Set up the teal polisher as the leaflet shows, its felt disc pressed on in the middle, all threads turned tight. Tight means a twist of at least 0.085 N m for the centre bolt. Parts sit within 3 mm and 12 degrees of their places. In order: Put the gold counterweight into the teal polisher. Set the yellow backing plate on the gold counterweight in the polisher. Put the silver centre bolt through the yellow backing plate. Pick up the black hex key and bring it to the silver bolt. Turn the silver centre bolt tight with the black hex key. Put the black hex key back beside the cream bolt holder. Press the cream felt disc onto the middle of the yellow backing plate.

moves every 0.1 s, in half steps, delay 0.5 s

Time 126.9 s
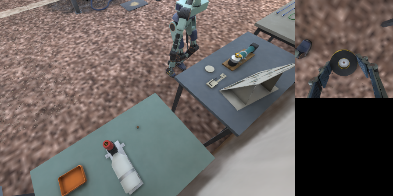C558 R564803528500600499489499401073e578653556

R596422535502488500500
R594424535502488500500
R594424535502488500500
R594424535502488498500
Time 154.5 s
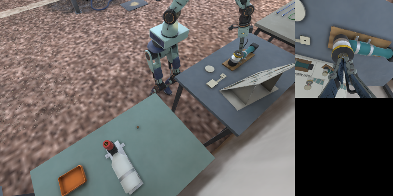C558 R677673464536592484541500591004e585554492

R500514498
R500508500
hold
hold
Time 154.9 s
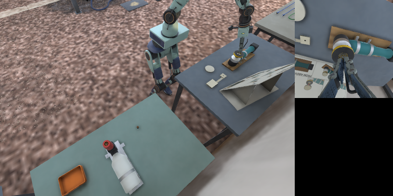C558 R677673464536592484541500591004e586555492

R500500500
R500494500
R502494502
hold
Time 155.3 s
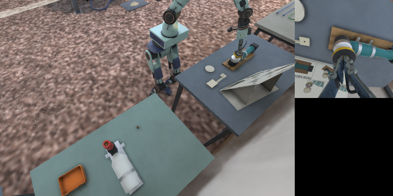C558 R677676464536592484541500591004e587555492

R502502502
hold
R500506500
R500508500
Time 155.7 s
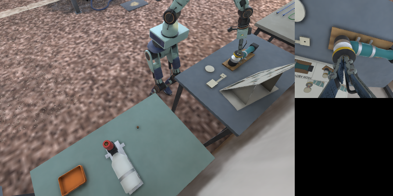C558 R677675464536592484541500591004e586555492

R500506500
R500504500
hold
hold
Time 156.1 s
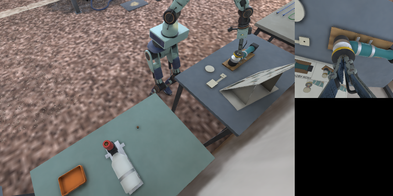C558 R677675464536592484541500591004e587555492

R500500500500500500510
hold
hold
hold
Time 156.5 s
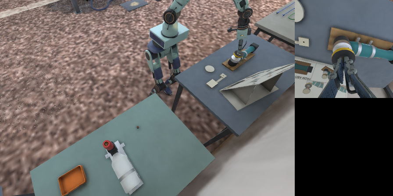C558 R677677464536592484541500591004e587556492

R496494500
R481470509502498500500
R467444516502490502514
R465434517503462510500
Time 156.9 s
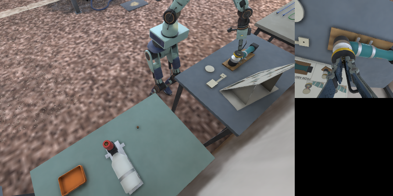C558 R677677464536592484541500591016e587556492

R473440516505434516500
R485444509505418520500
R498438506500406524500
R512440501496402526500
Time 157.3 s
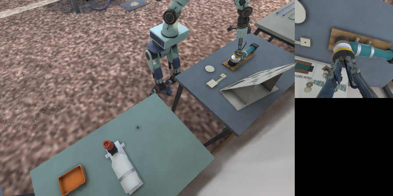C558 R675672465536592485540499592016e585554492

R524446496492400525500
R537464491488404521500
R551480486487408517500
R545506487487428513500
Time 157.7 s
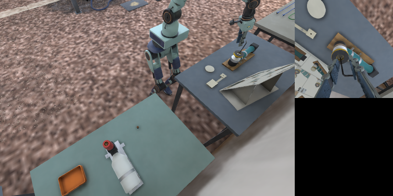C558 R669659468527596502492501600030e575551486

R531526492489448507500
R514524497492470503500
R506512498
hold
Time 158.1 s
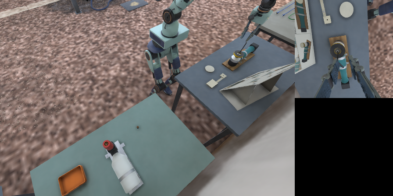C558 R675649467506600506428500569030e584560477

R500500500500500498500
hold
R500500500500500500496
R500510500
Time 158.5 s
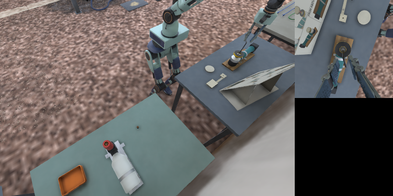C558 R681652466499600500409499542030e595569475

R500524500
R498532500
R498534498500500500474
R500522498
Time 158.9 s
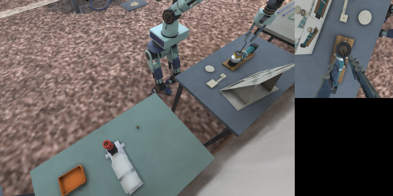C558 R681652465500600500409500542030e595568475

R500510500
hold
hold
hold
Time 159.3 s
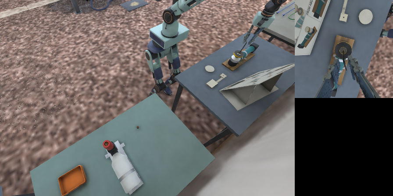C558 R681658465500600500409500542024e596569474

hold
hold
R500502496500546500500
R503504492500590500500
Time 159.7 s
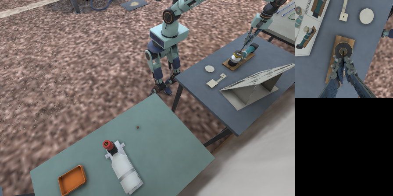C558 R681660465500600500409500542004e596570474

R503504490500608502500
R503504492498608502500
R501504492498610502500
R499504492498610502500
R499504492500610502500
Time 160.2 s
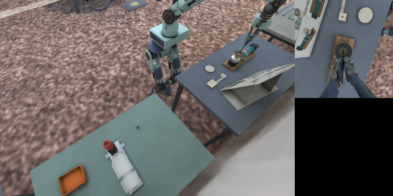C558 R681660465500600500415500553004e596570474

R496504494500610504500
R496504494498608504500
R494504496498608502500
R494504498500610502500
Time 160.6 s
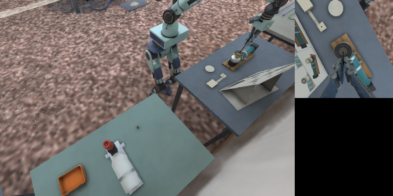C558 R682660463501600501480500598004e598568479

R494504498500610502500
R494504500500608502500e503496516
R492504501498610502500
R494504504498610500500
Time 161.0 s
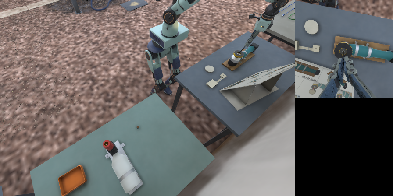C558 R682660462501600500557499582004e599567483

R494504504498610500500
R496504506500610500500
R498504506500610500500
R498504506498608502500
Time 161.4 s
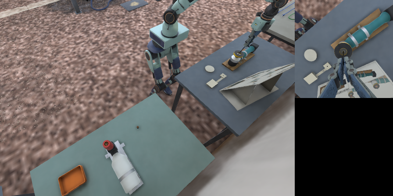C558 R680660461500600500599500514004e600566488

R499504508498610502500
R499504508498610500500
R502504506498604500500
R502504504498564500500
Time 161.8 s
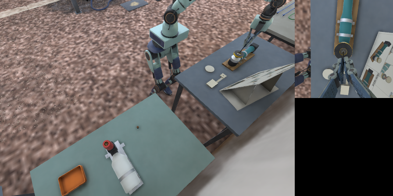C558 R678660461500600500577500437004e600565493

R502504500498522500500
hold
hold
R502504498500500500520
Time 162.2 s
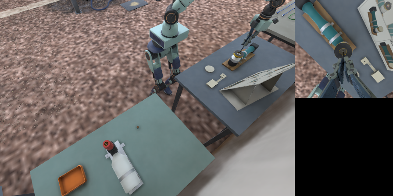C558 R678660463500600500507500400004e602565499

hold
R502504500
hold
hold
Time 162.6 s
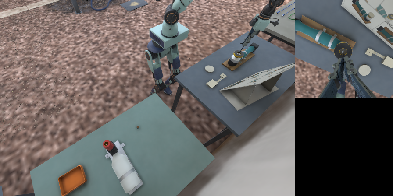C558 R678660463500600500478500402004e603565501

hold
R500494500
R498470502
R498448502500492500500
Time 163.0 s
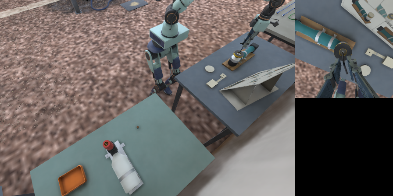C558 R678660463500600500478500403026e603565500

R498460498500450500500
R499486492500404500500
R503500490502384500500
R505502490502382500500
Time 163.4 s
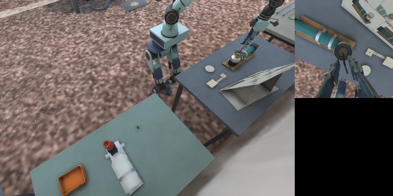C558 R678660463500600500478500402026e603565501

R505502492502380500500
R507500492502380498500
R508500495502382498500
R510500497500380500500
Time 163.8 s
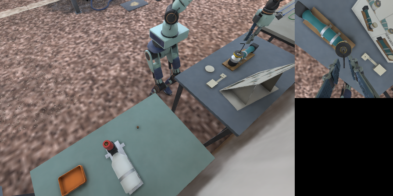C558 R678652463500600499515499401026e600563499

R510502501500380500500
R510502501502380498500
R508500503502380500500
R508500505500378500500
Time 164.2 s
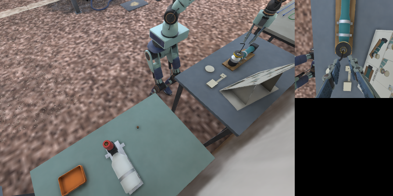C558 R679652461500600500586500449026e599564493

R507500509500380498500
R505500508502380500500
R501500508502382500500
R501502510502382500500e492506473
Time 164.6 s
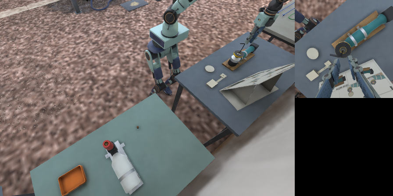C558 R681653461500600500594500535026e599565488

R497500510500382500500
R497500508500380498500
R495500508502380500500
R491500507502378500500
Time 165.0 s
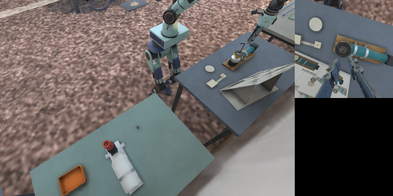C558 R682652462500600500529500596026e599567483

R490502505502382500500
R490500503500382500500
R490500499500380500500
R490500497502382500500
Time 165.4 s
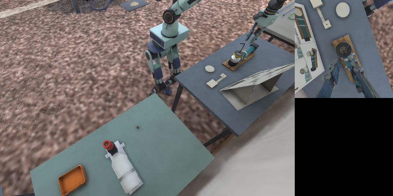C558 R682653464500600500445500583026e597567478

R490500495502382500500
R492502493502380498500
R494502494502380498500
R495502492500390500500e492520467
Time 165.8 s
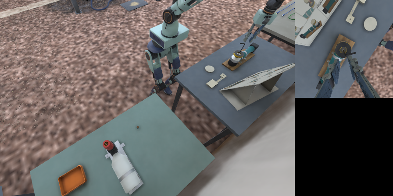C558 R680653465500600500400500508026e594568474

R496516496500430500500
R500528498500474500500
R500532500
R500528500500500500474
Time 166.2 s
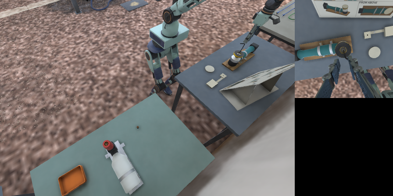C558 R678653464500600500432500427026e592570468

R500516500
hold
hold
hold
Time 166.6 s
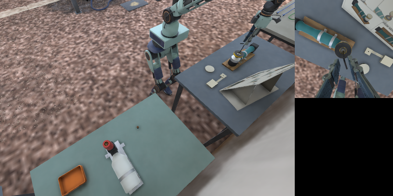C558 R677656463500600500479500402026e591573463

hold
R500500500500508500500
R504502502500548500500
R506502504500590500500
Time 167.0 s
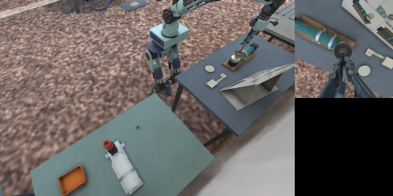C558 R677660463500600500479500402004e591575462

R508504505498610500500
R510502505498614500500
R510504501498612500500
R508504501498612500500
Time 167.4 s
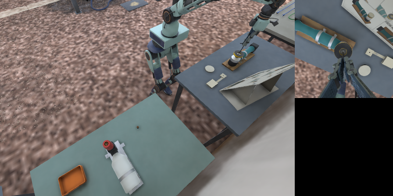C558 R677660463500600500476500403004e591574462

R508504499498612500500
R508502497498612500500
R508502497498614502500
R506502494496616502500
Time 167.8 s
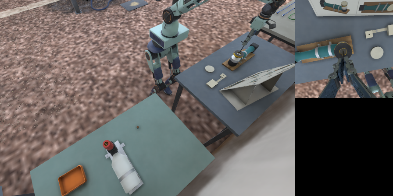C558 R679660465499600501416500445004e594572468

R504502494496616502500
R503502492498612500500
R503502492498612500500
R500502494498612502500
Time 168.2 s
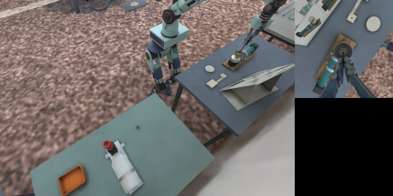C558 R680660465500600501403500526004e596570473

R500502494498612502500
R498502494498614502500
R496502494500614502500e505498514
R494502496500612502500
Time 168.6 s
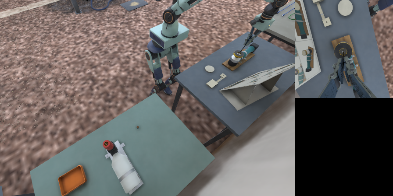C558 R682660464501600501457499590004e598568479

R494502498500612500500
R494502500498616502500
R494502500500612502500
R494502502500614500500
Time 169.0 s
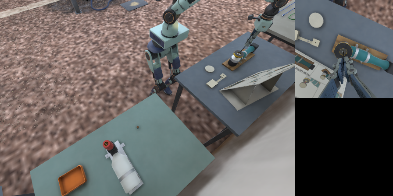C558 R682660462501600500539500592004e600567484

R494502504500612500500
R494502506500612500500
R496502506500612500500
R497502508500614500500
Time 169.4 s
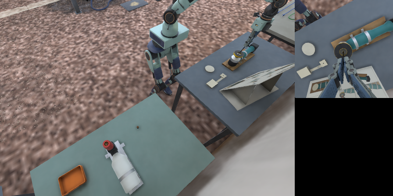C558 R681660461500600500595500532004e600566488

R499502508500612502500
R499502508500614500500
R501500508498612500500
R501500508498606500500
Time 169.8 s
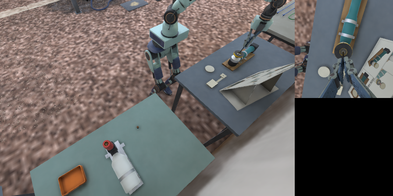C558 R679660461500600500586500450004e601565494

R502500504500564500500
R500500500500526498500
R500500500
hold
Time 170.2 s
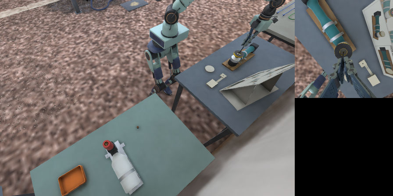C558 R678660463500600500519500402004e603565499

R502500500500500500520
hold
hold
hold
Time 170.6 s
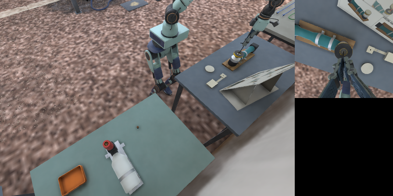C558 R678660464500600500468500405004e604565503

hold
hold
R500496500
R498472500
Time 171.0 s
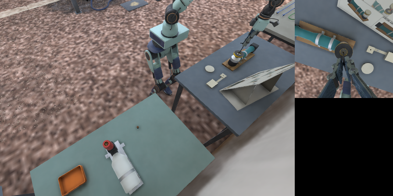C558 R678660464500600500468500405014e604565503

R496450500500490500500
R496462498500450500500
R497488492502406500500
R501500488502384500500
R503500488500380500500
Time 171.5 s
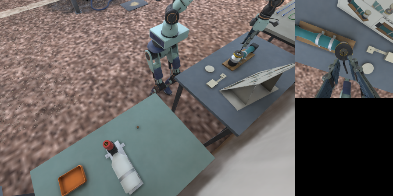C558 R678660464500600500468500405026e604565503

R505500492500380500500
R507502492502380500500
R508502495502380500500
R510500497502382500500
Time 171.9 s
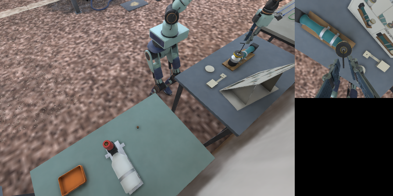C558 R678653463500600500504500400026e601563501

R510500499502380500500
R510502499502380498500
R508502503502380498500
R508500505500380498500
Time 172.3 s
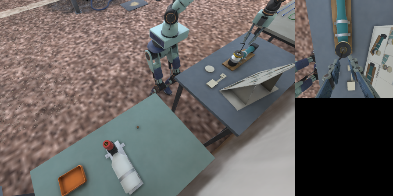C558 R679653461500600500581500441026e600564495

R508500507500380500500
R507500509500380500500
R503500510502380500500
R501500510502382500500
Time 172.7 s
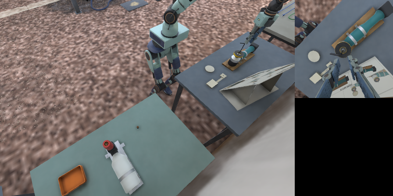C558 R681653461500600500597500526026e600565490

R499500508502382500500
R497500508500382500500
R493500508500382498500
R493500508502380500500
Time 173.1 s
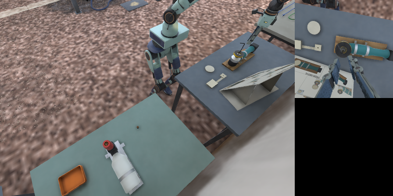C558 R682653462500600500540500592026e599566485

R492500505502380500500e486506471
R492502503500382500500e484506471
R488500501500378500500
R490500499502380500500
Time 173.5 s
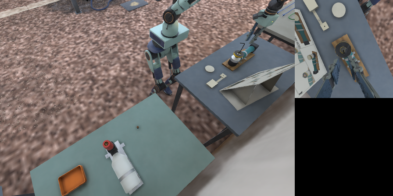C558 R682653464500600500454500589026e598567481

R492500495502382500500
R490500495502382500500
R492500495502382500500
R495504492500388500500
